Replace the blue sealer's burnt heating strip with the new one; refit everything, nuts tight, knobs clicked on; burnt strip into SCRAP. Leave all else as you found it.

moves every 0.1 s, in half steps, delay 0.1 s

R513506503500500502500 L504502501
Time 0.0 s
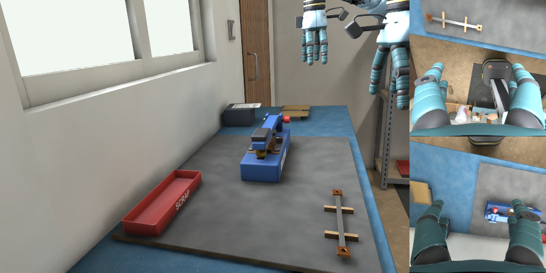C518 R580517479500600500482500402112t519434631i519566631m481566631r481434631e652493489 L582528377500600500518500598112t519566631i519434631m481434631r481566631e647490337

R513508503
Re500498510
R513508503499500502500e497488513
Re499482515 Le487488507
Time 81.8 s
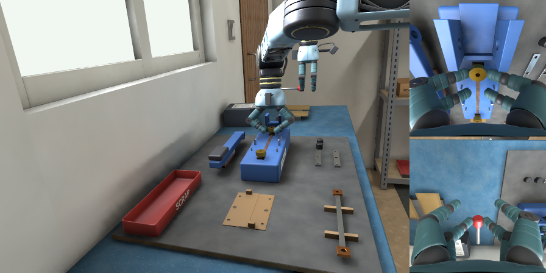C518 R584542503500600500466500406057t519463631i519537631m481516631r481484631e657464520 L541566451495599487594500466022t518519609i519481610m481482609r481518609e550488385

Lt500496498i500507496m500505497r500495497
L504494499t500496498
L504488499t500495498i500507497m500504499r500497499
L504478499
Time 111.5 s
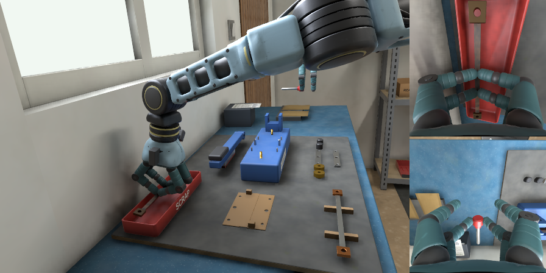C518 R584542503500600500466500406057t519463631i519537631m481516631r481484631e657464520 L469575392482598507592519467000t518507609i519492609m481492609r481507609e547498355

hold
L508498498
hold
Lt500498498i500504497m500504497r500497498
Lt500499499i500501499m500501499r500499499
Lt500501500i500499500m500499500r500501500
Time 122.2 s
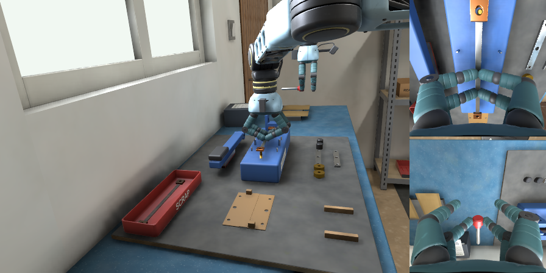C518 R584542503500600500466500406057t519463631i519537631m481516631r481484631e657464520 L534565435499600499594501466000t519508608i519493608m481493608r481507608e546489362

L506508501498500499500
L504510499
L504516499
L504520499
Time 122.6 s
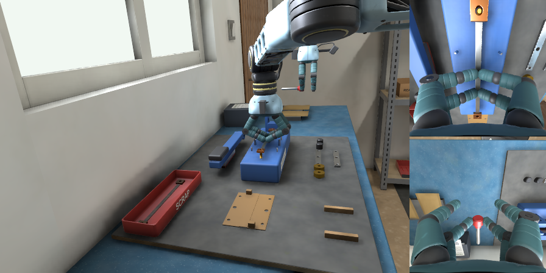C518 R584542503500600500466500406057t519463631i519537631m481516631r481484631e657464520 L535566435500600498594499466000t519508608i519493608m481493608r481507608e546489363

L504516501
hold
hold
hold
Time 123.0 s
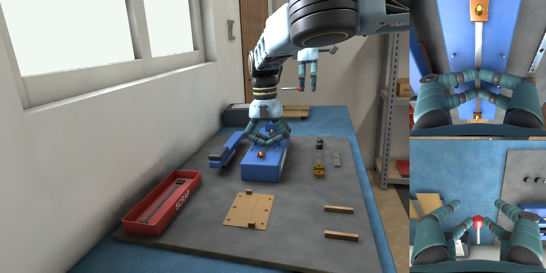C518 R584542503500600500466500406057t519463631i519537631m481516631r481484631e657464520 L535569435500600498594499466000t519508608i519493608m481493608r481507608e546491363

Lt500498499
Lt500502500i500499499m500499499r500501499
Lt500509501i500490500m500490500r500509500
Lt500514501i500484501m500484501r500515501
Lt500513501i500485501r500514501
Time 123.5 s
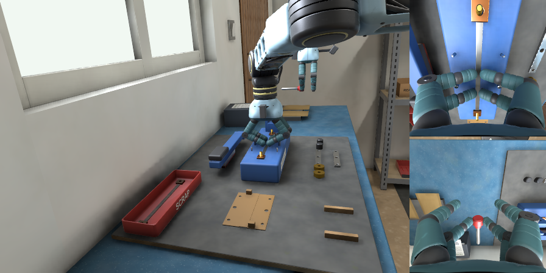C518 R584542503500600500466500406057t519463631i519537631m481516631r481484631e657464520 L535569435500600498594499466008t518513609i519489608m481489608r481511608e546491363

hold
Lt500503500i500496500m500496500
hold
L503496497
L510474489
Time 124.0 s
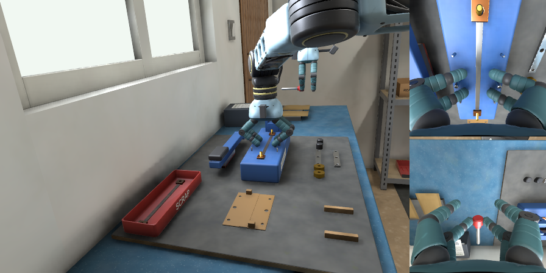C518 R584542503500600500466500406057t519463631i519537631m481516631r481484631e657464520 L535569435500600498594499466030t518523609i519477609m481477609r481523609e546491363

L519456477499500502500
L538466452495502503500e503476462
L556492425491502504500
L566518408488500503500
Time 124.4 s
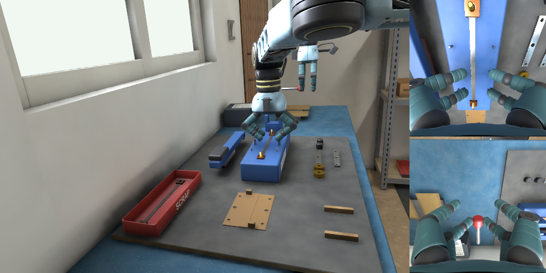C518 R584542503500600500466500406057t519463631i519537631m481516631r481484631e657464520 L537564431499600497594500466030t518523609i519477609m481477609r481523609e546488359

L570532400488500503500
L572540400488500503500
L571542402490500502500
L562542417490500502500
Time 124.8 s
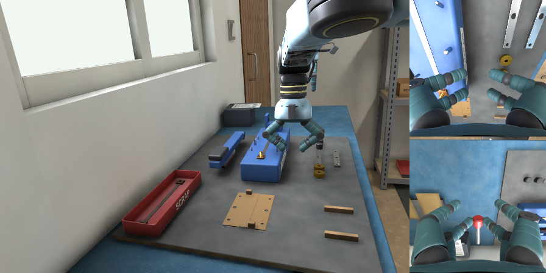C518 R584542503500600500466500406057t519463631i519537631m481516631r481484631e657464520 L548568415496600492594501466030t518523609i519477609m481477609r481523609e548488347

L550540434
L532528461494500499500
L516516482
hold
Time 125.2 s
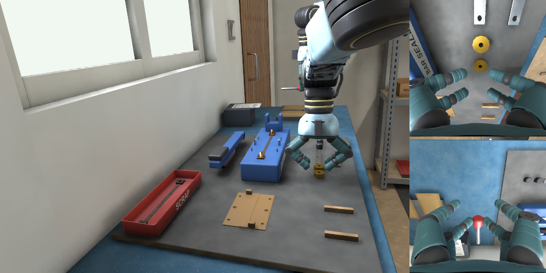C518 R584542503500600500466500406057t519463631i519537631m481516631r481484631e657464520 L557574403495599488594501465030t518523609i519477609m481477609r481523609e550491339

hold
hold
L504520499
L504538499
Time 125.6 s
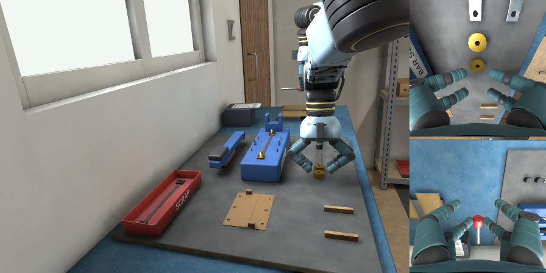C518 R584542503500600500466500406057t519463631i519537631m481516631r481484631e657464520 L558575402495599487594500466030t518523609i519477609m481477609r481523609e550491339

L504538499
hold
hold
hold
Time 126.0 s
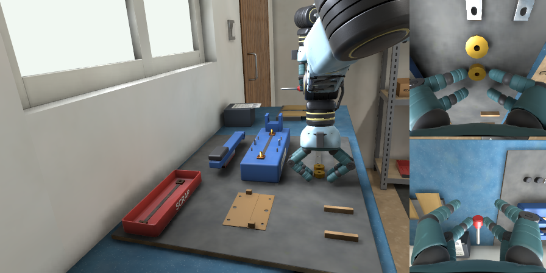C518 R584542503500600500466500406057t519463631i519537631m481516631r481484631e657464520 L558581402496599486594499466030t518523609i519477609m481477609r481523609e550494341

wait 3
L502500501
hold
hold
Lt500495500i500505500m500505500r500495500
hold
Lt500495500i500505500m500505500r500495500
Lt500499500i500501500m500501500r500499500
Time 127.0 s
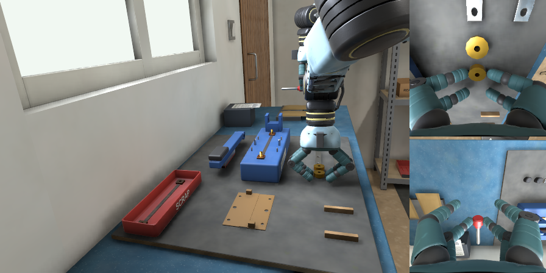C518 R584542503500600500466500406057t519463631i519537631m481516631r481484631e657464520 L558581402495599486594500466024t518520609i519480609m481480609r481520609e550494341

Lt500499498i500503498m500502498r500498498
Lt500497497i500505496m500504497r500496497
Lt500496497i500507495m500505496r500495496
Li500506497r500496498
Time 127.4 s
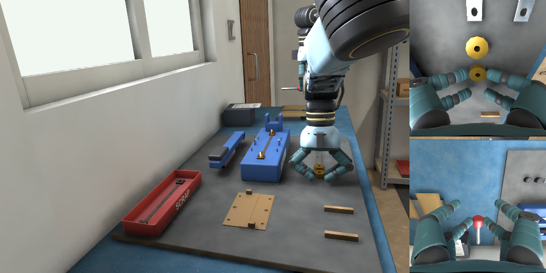C518 R584542503500600500466500406057t519463631i519537631m481516631r481484631e657464520 L558581402495599486594500466021t518519608i519482609m481483608r481517608e550494341

L500484502t500496499i500506497m500503499r500497499
L495460503e503480497
L475438506
L451430512t500496498
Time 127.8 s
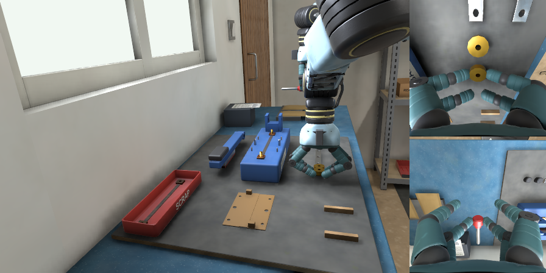C518 R584542503500600500466500406057t519463631i519537631m481516631r481484631e657464520 L557578402495599487594500465020t519518608i519482608m481487605r481513605e550492340

L426436516
L409446522
L400452522
L399456525
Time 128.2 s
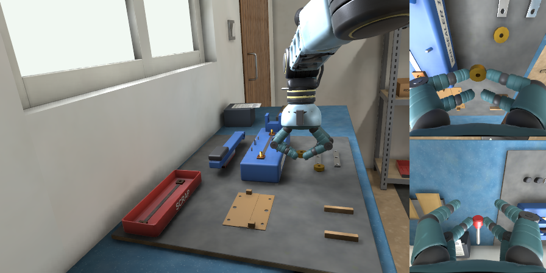C518 R584542503500600500466500406057t519463631i519537631m481516631r481484631e657464520 L546567405496599487594499466020t519518608i519482608m481488606r481513605e551488339

L408468520
L426492516
L451508512
L477510506499500504500
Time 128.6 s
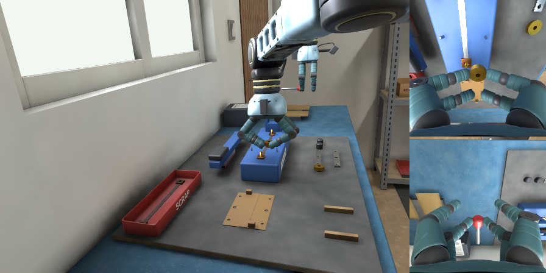C518 R584542503500600500466500406057t519463631i519537631m481516631r481484631e657464520 L529561408496599486594499466020t519518608i519482608m481488606r481513605e549486343

hold
hold
hold
hold
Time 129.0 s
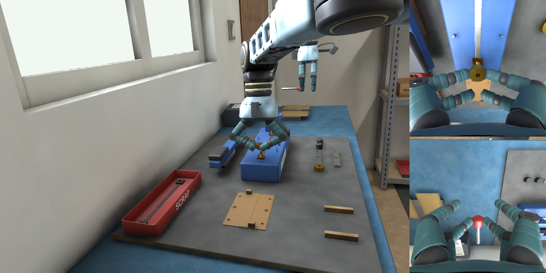C518 R584542503500600500466500406057t519463631i519537631m481516631r481484631e657464520 L525563409495599486594500466020t519518608i519482608m481488606r481513605e549487345

L502506501501500498500
L502512501501500496500e496504515
L502518501e496506515
L504518499500500498500e496506515
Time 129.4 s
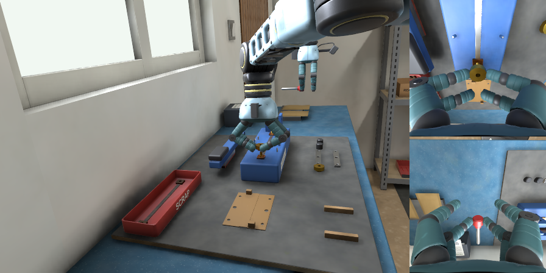C518 R584542503500600500466500406057t519463631i519537631m481516631r481484631e657464520 L525564409496599486594499466020t519518608i519482608m481488606r481513605e549487345

L504514499e497502513
Le497500513
hold
hold
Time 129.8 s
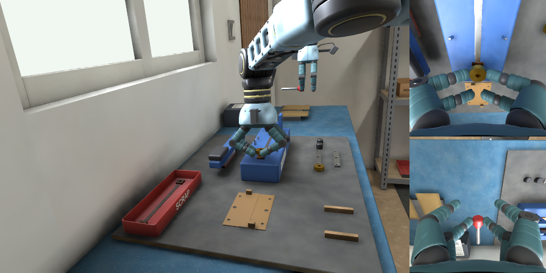C518 R584542503500600500466500406057t519463631i519537631m481516631r481484631e657464520 L525566409497599486594498466020t519518608i519482608m481488606r481513605e548487346

hold
Lt500498499i500503499
Lt500499500i500499500
Lt500502500i500498500m500498500r500502500
Lt500504500i500496500m500496500r500504500
hold
Li500498500
Lm500495502r500505502
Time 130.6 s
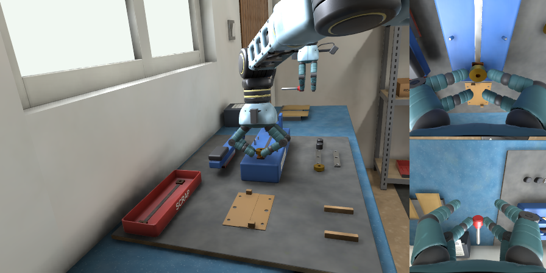C518 R584542503500600500466500406057t519463631i519537631m481516631r481484631e657464520 L525566409497599486594498466027t518521609i519479608m481485606r481515606e548487346

Lm500495502
L502498493m500495503r500505503
L498498484500500502500
L494498475
